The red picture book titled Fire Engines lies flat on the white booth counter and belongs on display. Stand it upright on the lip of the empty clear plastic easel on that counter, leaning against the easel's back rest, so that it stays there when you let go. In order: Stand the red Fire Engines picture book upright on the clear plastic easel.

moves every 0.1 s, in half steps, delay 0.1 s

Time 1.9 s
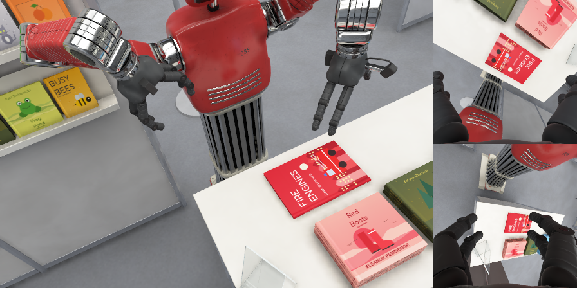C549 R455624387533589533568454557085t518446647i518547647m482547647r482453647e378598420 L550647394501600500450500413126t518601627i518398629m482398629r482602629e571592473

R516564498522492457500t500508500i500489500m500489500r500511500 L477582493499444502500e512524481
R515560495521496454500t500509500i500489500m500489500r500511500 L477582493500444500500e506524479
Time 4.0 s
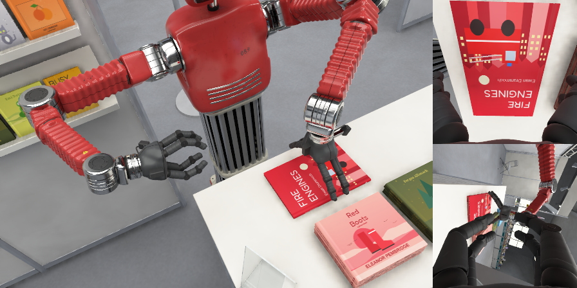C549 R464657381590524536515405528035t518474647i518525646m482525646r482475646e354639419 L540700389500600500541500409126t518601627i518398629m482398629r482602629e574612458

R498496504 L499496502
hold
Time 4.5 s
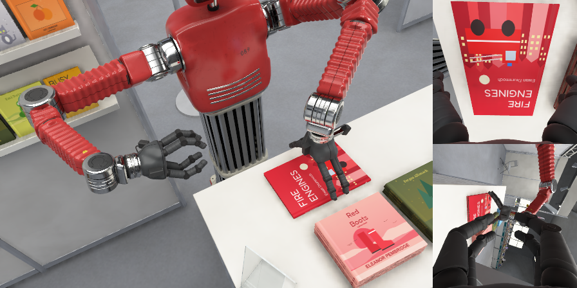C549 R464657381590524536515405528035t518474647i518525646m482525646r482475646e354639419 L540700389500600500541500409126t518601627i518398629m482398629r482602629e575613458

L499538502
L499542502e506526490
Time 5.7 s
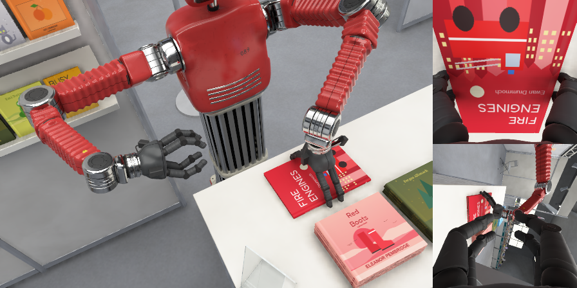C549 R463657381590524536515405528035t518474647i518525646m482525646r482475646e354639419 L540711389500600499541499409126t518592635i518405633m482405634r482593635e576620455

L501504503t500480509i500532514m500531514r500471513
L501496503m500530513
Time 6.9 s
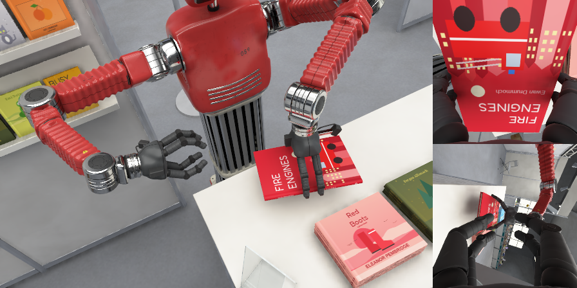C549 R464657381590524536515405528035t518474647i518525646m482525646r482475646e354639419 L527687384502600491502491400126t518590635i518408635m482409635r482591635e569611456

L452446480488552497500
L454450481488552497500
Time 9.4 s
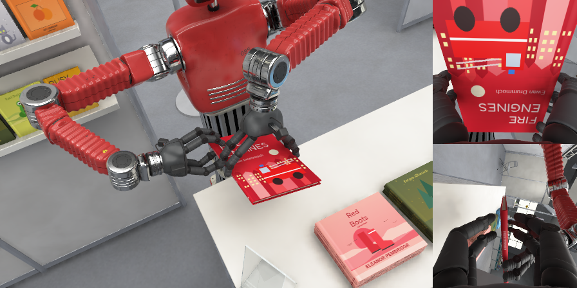C549 R476661385590524537513405528029t518478646i518523646m482523646r482477646e360634414 L500661372486595472410476463126t518590636i518408635m482408635r482591635e560610452

Rt500505500i500496500m500496500r500504500
Rt500505500i500496500m500496500r500504500
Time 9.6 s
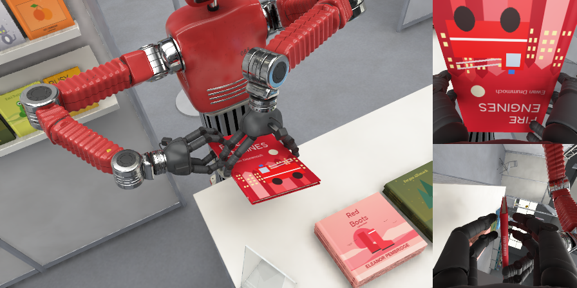C549 R478661386590524537513405528024t518480646i518520646m482520646r482480646e361633414 L500661372486595472410476463126t518590636i518408635m482408635r482591635e560610452

Rt500504500i500496500m500496500r500504500
Rt500504500i500496500m500496500r500504500
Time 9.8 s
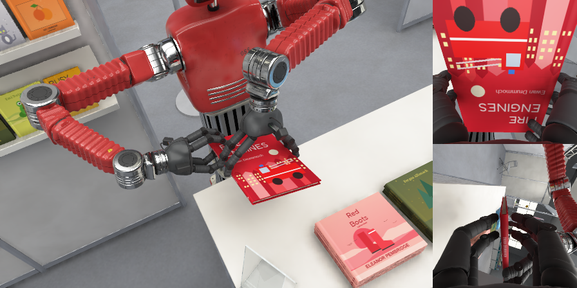C549 R478661386590524537513405528019t518483646i518518646m482518646r482482646e361634414 L500661372486595472410476463126t518590636i518408635m482408635r482591635e560610452

Rt500505500i500496500m500496500r500504500
Ri500496500m500496500r500504500
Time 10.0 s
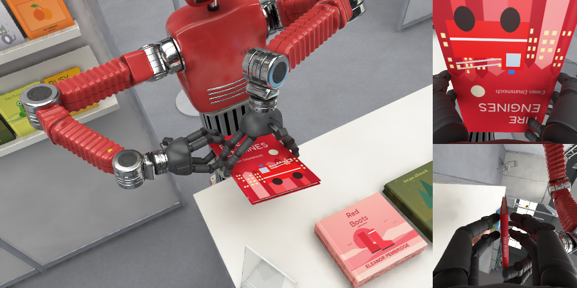C549 R478661386590524537513405528014t518486646i518516646m482516646r482484646e360634414 L500661372486595472410476463126t518590636i518408635m482408635r482591635e560610452

Rt500504500i500496500m500496500r500504500
Rt500499500i500496500m500496500r500504500 L499496502498502499500
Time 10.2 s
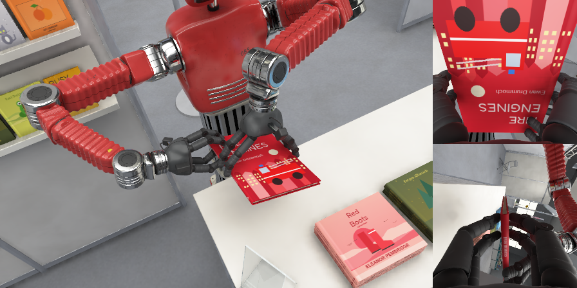C549 R478661386590524537513405528009t518488647i518514646m482514646r482486646e360634414 L500661372486595472410476463126t518590636i518408635m482408635r482591635e560610452

Rt500499500i500501500m500496500r500504500
Rt500502499i500499499m500499499r500501499 L498496504500500500500
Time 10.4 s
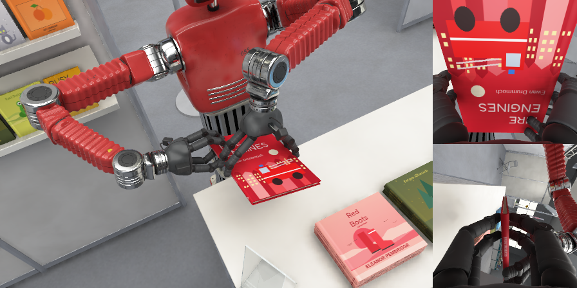C549 R478661386590524537513405528009t518488647i518513647m482513647r482488646e360634414 L500661372486595472410476463126t518590636i518408635m482408635r482591635e560610452

Rt500516493i500481491m500482491r500519491
Rt500528485i500464478m500465477r500535477 L499496502
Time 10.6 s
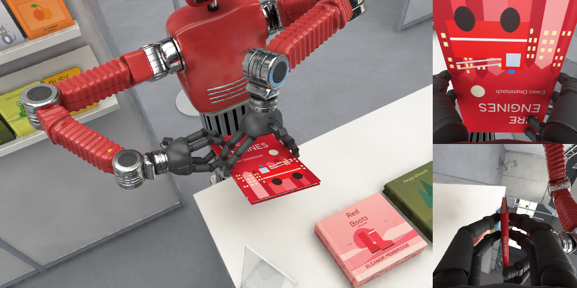C549 R478661386590524537513405528009t518488647i518513646m482512647r482488647e360634414 L500661372486595472410476463126t518590636i518408635m482408635r482591635e560610452

Rt500533478i500455467m500455466r500544466 Lt500485507i500521510m500519509r500480510
Rr500543467 Lt500495503i500507504m500506504r500493504
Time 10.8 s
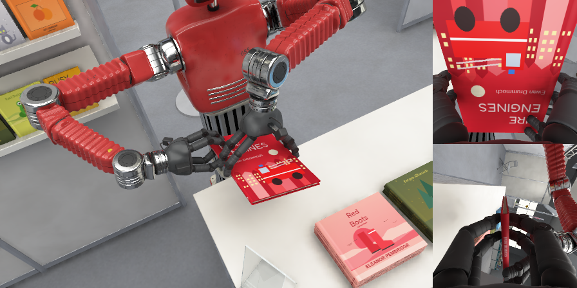C549 R478661386590524537513405528005t518490646i518511646m482511646r482490646e360634414 L500661372486595472410476463126t518590636i518408635m482408635r482591635e560610452

Rm500457467r500542468 L502490505t500501500i500499500m500499500r500501500
R498502495502504496500t500531479 L503478508t500501499i500499499m500499499r500500499
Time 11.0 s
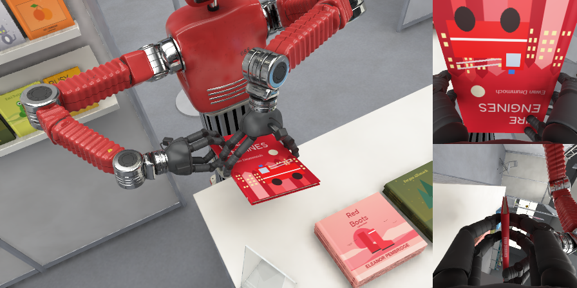C549 R478661386590524537513405528004t518491646i518511645m482510645r482490645e361633414 L500661372486595472410476463126t518591635i518408635m482408635r482592635e560610452

R497504486505508493500t500530480i500457468e497504501 L505462513m500498498r500501498
R500496483510518487500e491510507 L507440520t500503497i500497497m500497497r500503497
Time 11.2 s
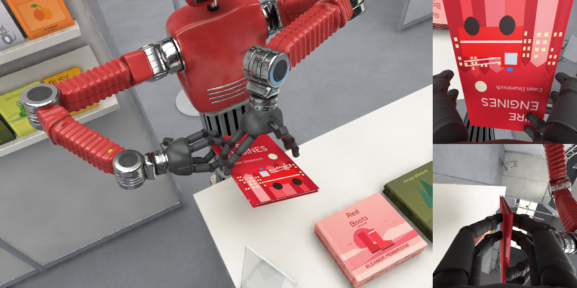C549 R478662385591522536513405527004t519492645i518512646m482510645r482490645e360634414 L500659372486595472410476463126t518591635i518408635m482408635r482591635e560609453

R507486483515526478500e479520515 L511420526t500506495i500494496m500494496r500507496
R509480484520534472500e475530518 L512412529t500509493i500490494m500491494r500511494
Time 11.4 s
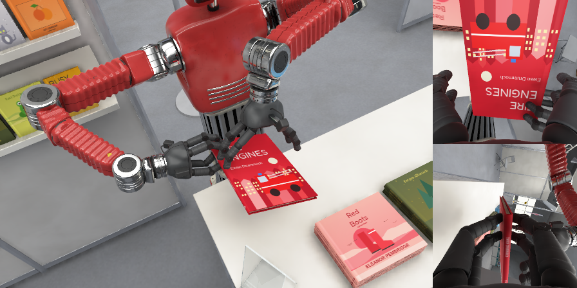C549 R478662383593519532511403524004t519492645i518512646m482510645r482490645e360634414 L501654374486595472410476463126t518592634i518407634m482407634r482591635e561607454

R510474480524536467500e481524514 L510414528r500510494
R510470476530536465500t500529481i500456466r500542469e485520511 L508434523m500494496
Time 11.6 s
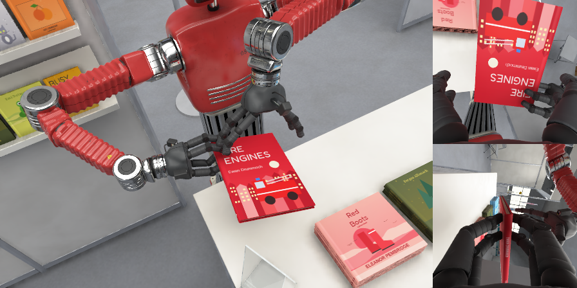C549 R479660381597507522504401515004t519492645i518512646m482510645r482490645e358637416 L502645376486595472410476463126t518597631i518404632m482404632r482597632e561603456

R510468470532536463500e492526503 L507452516
R511468463534532464500 L503476508
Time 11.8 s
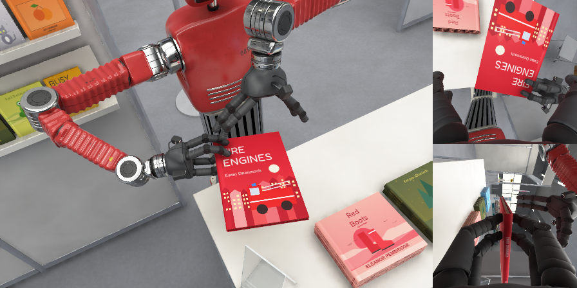C549 R481657378599494510494400505004t519492645i518512646m482510645r482490645e356639417 L503638379486595472410476463126t518600628i518398629m482401631r482602629e561600459

R508466460537530463500
R505462457538526464500e516514483 L499496502
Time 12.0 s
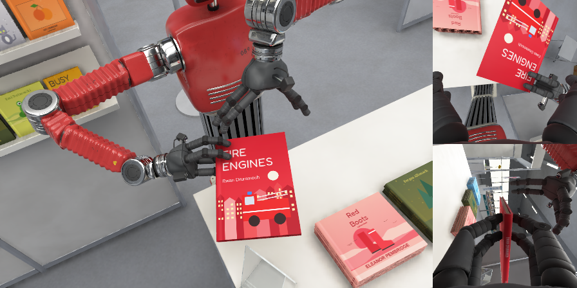C549 R482653372598479493478403491004t519492645i518512646m482510645r482490645e356643416 L504635380486595472410476463126t518601627i518398628m482399629r482602629e560599459

R503460451540524465500e518492482
R501458444541522467500e527480476
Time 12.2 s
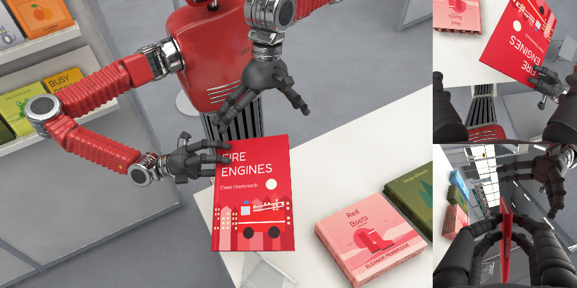C549 R482650368594471484469407482004t519492645i518512646m482510645r482490645e357643415 L504635379486595472410476463126t518601627i518398628m482399629r482602629e560599459

R498458441545520469500e525468480 L499498502
R493456437546516471500e526458483
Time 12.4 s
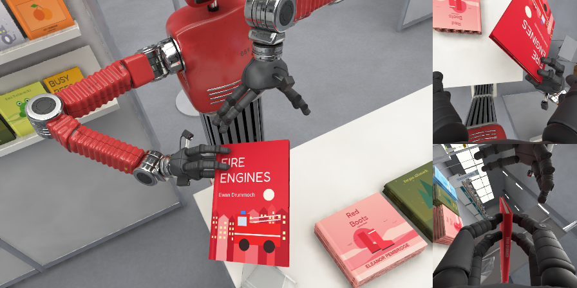C549 R482645361588464468454417469004t519492645i518512646m482510645r482490645e361640412 L504635380486595472410476463126t518601627i518398628m482399629r482602629e560599459

R493458432549514475500e527452487
R493458428550512477500e525450491
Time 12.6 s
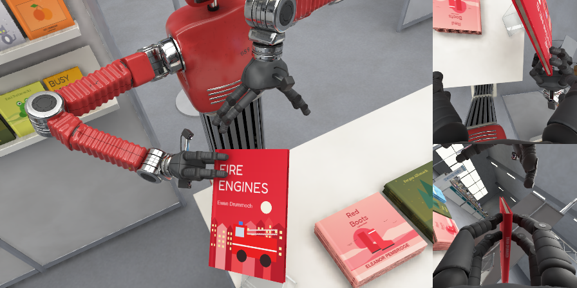C549 R482642353582462457445428457004t519492645i518512646m482510645r482490645e363635411 L504635379486595472410476463126t518601627i518398628m482399629r482602629e560599459

R492464425551510482500i500455465r500541470e519460495
R491468421553508487500
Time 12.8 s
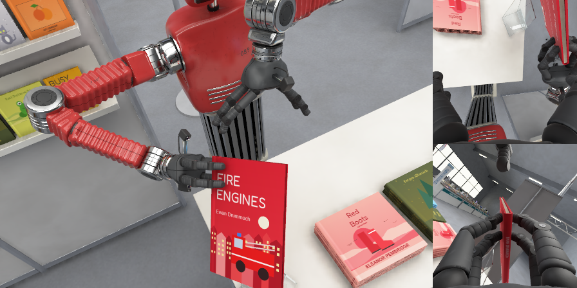C549 R481638345578466447439441447004t519492645i518512646m482510645r482490645e365630410 L504635379486595472410476463126t518601627i518398628m482399629r482602629e560599459

R494476420554506490500
R501486425552504493500
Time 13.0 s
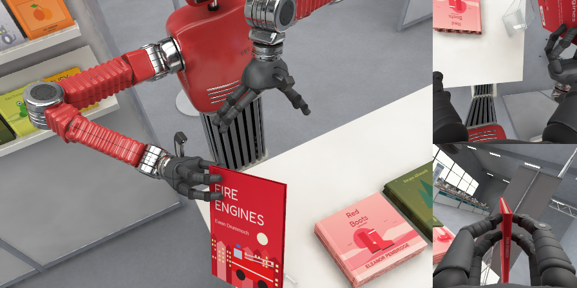C549 R480637339576472441436451441004t519492645i518512646m482510645r482490645e366629410 L504635379486595472410476463126t518601627i518398628m482399629r482602629e560599459

R508500432546504499500
R516516446539504501500
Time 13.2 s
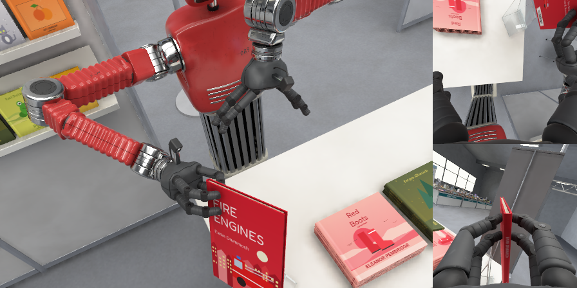C549 R480637329574485435434468432004t519492645i518512646m482510645r482490645e370623409 L504635379486595472410476463126t518601627i518398628m482399629r482602629e560599459

R520530463530504501500
R518538482519502501500
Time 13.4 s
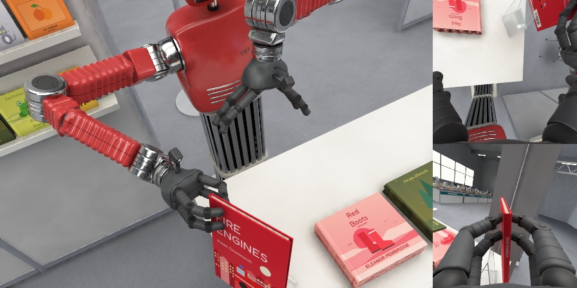C549 R482640323574494433433477429004t519492645i518512646m482510645r482490645e374620407 L504635379486595472410476463126t518601627i518398628m482399629r482602629e560599459

R515536495e527490487
R509530504502500501500i500455464
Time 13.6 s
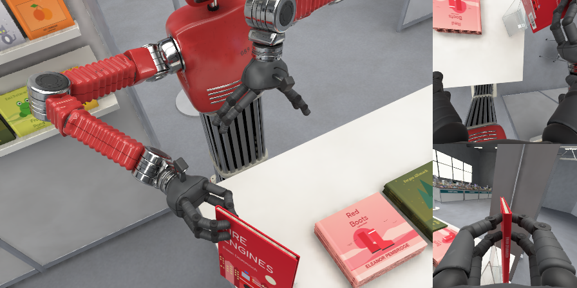C549 R484644321573499432433480428004t519492645i518512646m482510645r482490645e377620406 L504635379486595472410476463126t518601627i518398628m482399629r482602629e560599459

R506516507
R502506505498500499500
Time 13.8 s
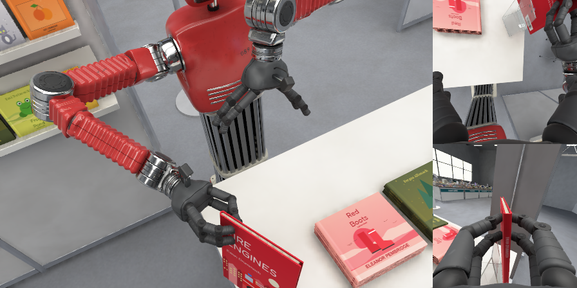C549 R485647321574499432433480428004t519492645i518512646m482510645r482490645e378619405 L504635379486595472410476463126t518601627i518398628m482399629r482602629e560599459

hold
hold
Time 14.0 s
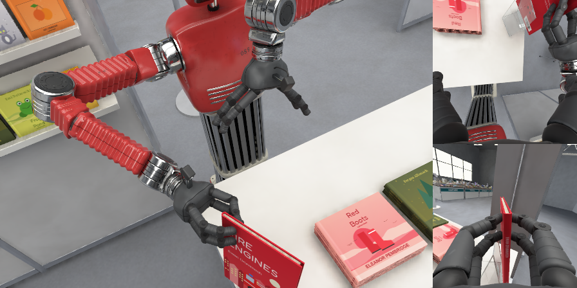C549 R485648322574500432433480428004t519492645i518511646m482510645r482490645e378620405 L504635379486595472410476463126t518601627i518398628m482399629r482602629e560599459

hold
R500498504
R501500507498502499500
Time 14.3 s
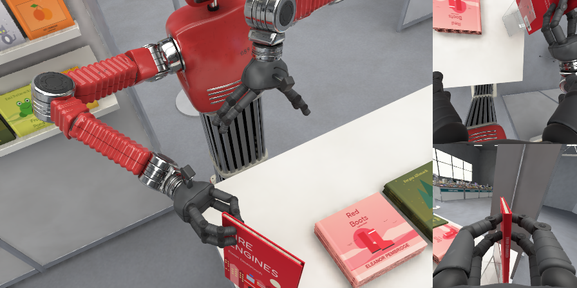C549 R485648322574499432433480428004t519492645i518511646m482510645r482490645e378620405 L504635379486595472410476463126t518601627i518398628m482399629r482602629e560599459

R503502508
R505502509496502500500
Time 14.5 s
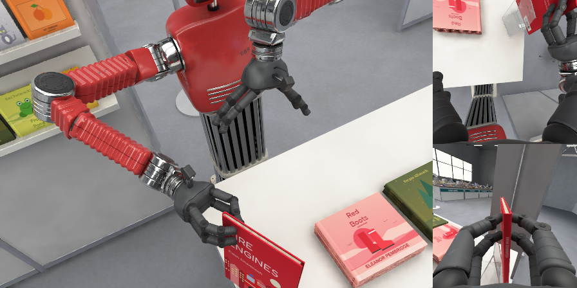C549 R486649322573499432433480428004t519492645i518511646m482510645r482490645e378620405 L504635379486595472410476463126t518601627i518398628m482399629r482602629e560599459

R503502510496502500500
R503502510497504501500t499529482i500455463r500541471
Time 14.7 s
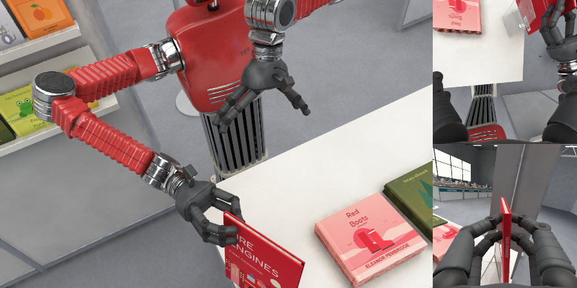C549 R486650323573498431433479429004t519492645i518511646m482510645r482490645e379619405 L504635379486595472410476463126t518601627i518398628m482399629r482602629e560599459

R503502508
R505502509497502501500
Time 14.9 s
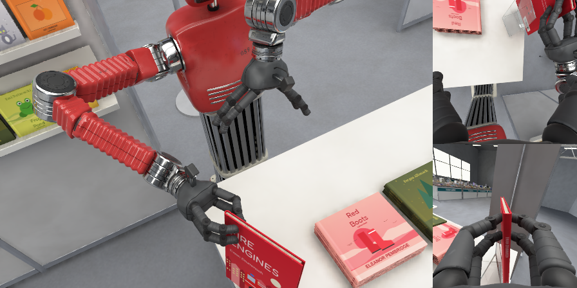C549 R486650323572498430432478430004t519492645i518511646m482510645r482490645e380618405 L504635379486595472410476463126t518601627i518398628m482399629r482602629e560599459

R503504508
R501504507496500498500
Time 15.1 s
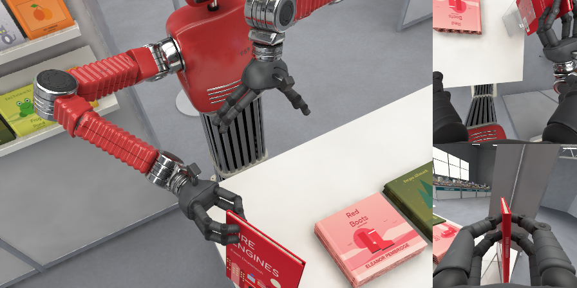C549 R487651324571498430431477431004t518491645i518511646m482510645r482490645e381618404 L504635379486595472410476463126t518601627i518398628m482399629r482602629e560599459

R500506504
R500506504497500501500
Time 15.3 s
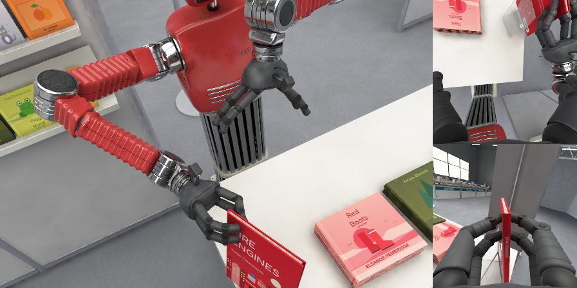C549 R487652324571498430431477431004t518491645i518511646m482510645r482490645e381618404 L504635379486595472410476463126t518601627i518398628m482399629r482602629e560599459

R501506503
R500506504497500501500
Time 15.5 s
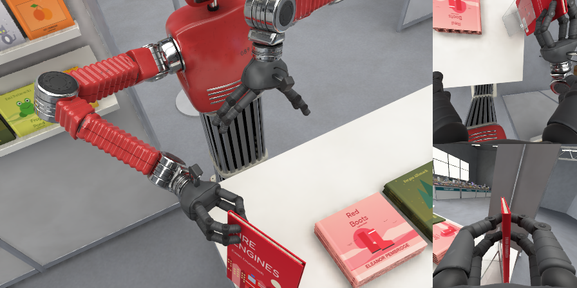C549 R487653324571498430431477431004t518491645i518511646m482510645r482490645e381619404 L504635379486595472410476463126t518601627i518398628m482399629r482602629e560599459

R499508502
R498508504
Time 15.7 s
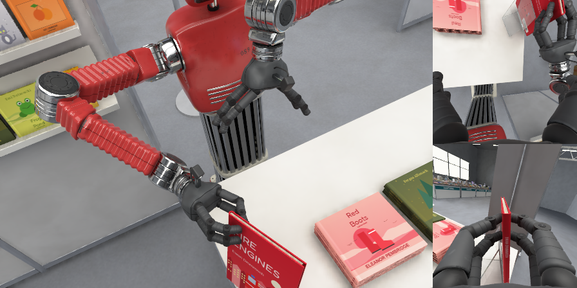C549 R488654325571498430431476431004t518491645i518511646m482510645r482490645e382619403 L504635379486595472410476463126t518601627i518398628m482399629r482602629e560599459

R499506502497500501500
R498506504
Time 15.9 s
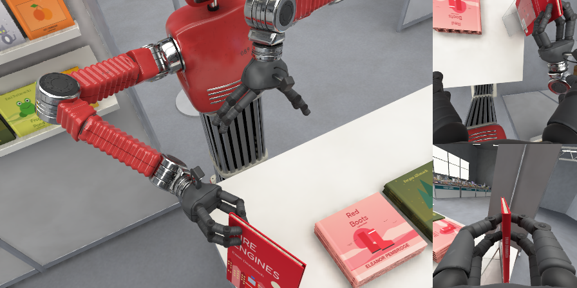C549 R487655324571498430431476431004t518491645i518511646m482510645r482491645e382620403 L504635379486595472410476463126t518601627i518398628m482399629r482602629e560599459

R499506502t500530481m500457468r500540472
R499508502498500499500
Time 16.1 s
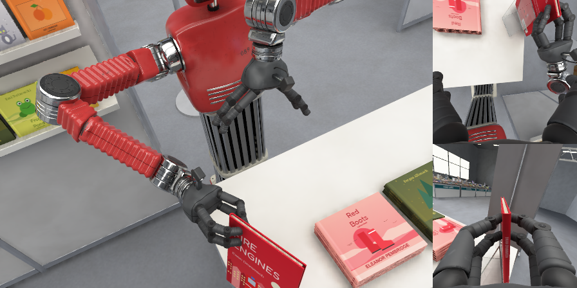C549 R488656324571498430432474432004t518491645i518511646m482510645r482490645e382620403 L504635379486595472410476463126t518601627i518398628m482399629r482602629e560599459

R499506502
R499496502
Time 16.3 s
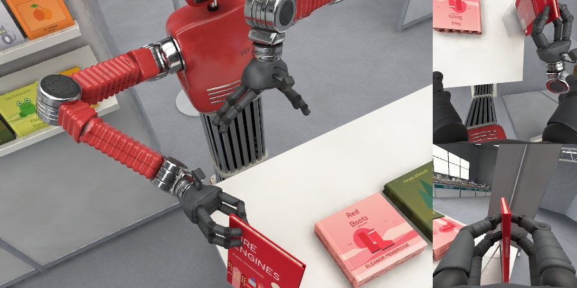C549 R487657325571497430432474432004t518491645i518511646m482510645r482490645e382621402 L504635380486595472410476463126t518601627i518398628m482399629r482602629e560599459

hold
hold
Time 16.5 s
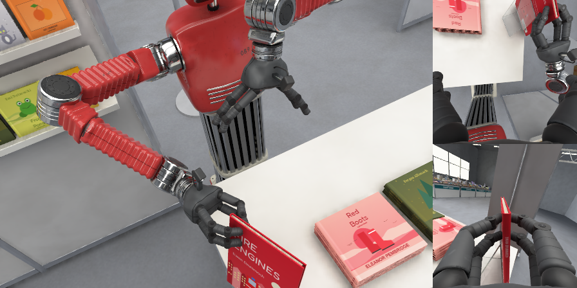C549 R488657325571497430432474432004t518491645i518511646m482510645r482490645e382621402 L504635380486595472410476463126t518601627i518398628m482399629r482602629e560599459

hold
Ri500455462
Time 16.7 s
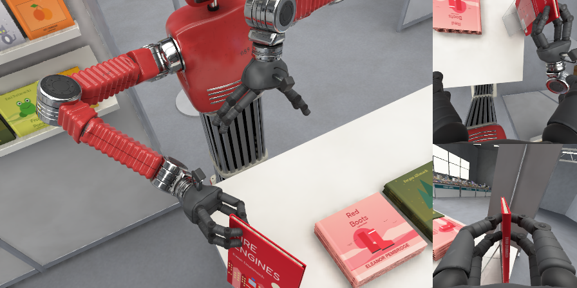C549 R487657325571497430432474432004t518491645i518511646m482510645r482490645e382621402 L504635379486595472410476463126t518601627i518398628m482399629r482602629e560599459

hold
R499498502500500500500t500527483i500458467m500460472r500537476
Rt500513494i500478489m500480490r500519492
R500498504t500499500i500500501m500499500r500501500
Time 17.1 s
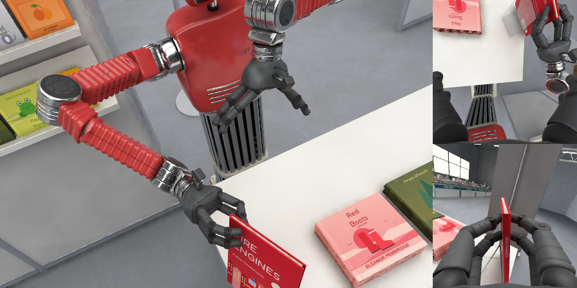C549 R487657325571498430432474432004t518491645i518511646m482510646r482490645e382620402 L504635379486595472410476463126t518601627i518398628m482399629r482602629e560599459

Ri500501500m500501500r500499500
R501498503497500501500
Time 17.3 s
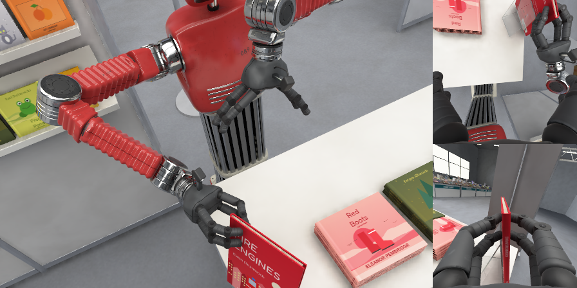C549 R488657325571498430432474432007t518489646i518512647m482512646r482489646e382620402 L504635379486595472410476463126t518601627i518398628m482399629r482602629e560599459

Rt500500499i500500499m500500499r500500499
Rt500499499i500501499m500500499r500499499
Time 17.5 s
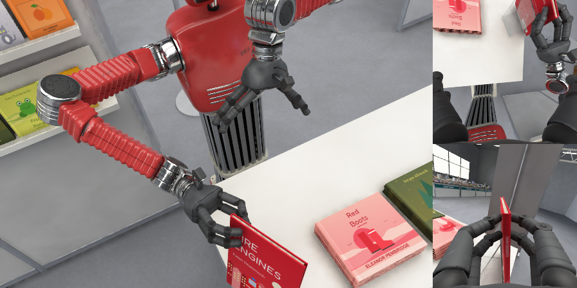C549 R488657325571497430432473432009t518488646i518514646m482513646r482488645e382620402 L504635379486595472410476463126t518601627i518398628m482399629r482602629e560599459

Rt500494500i500505500m500505500r500495500
Rt500489501i500510500m500510500r500489501
R493496508t500486501i500512501m500513501r500485501
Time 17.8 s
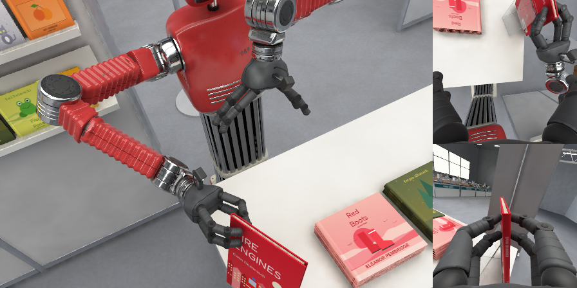C549 R488657325571497430432473432014t518485646i518516646m482515646r482486645e382620402 L504635379486595472410476463126t518601627i518398628m482399629r482602629e560599459

R484496517t500487501i500513501m500513501r500486501
R469498533
